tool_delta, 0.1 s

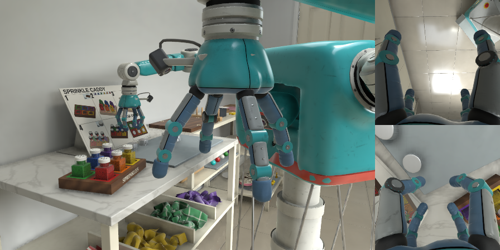R -224 215 1118, 1 100 0, -23 0 -97, 53, tips 0 -33 123, 33 0 123, 0 33 123, -33 0 123. L 44 95 297, 0 100 0, -27 0 96, 126, tips 0 73 123, 73 0 123, 0 -73 123, -73 0 123. Base. Camera 335, 0 18 98, 100 -1 0

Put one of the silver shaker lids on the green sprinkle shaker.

R482456510500500476501t500500500i500500500m500500500r500500500 L500500500500500500500 B500500500
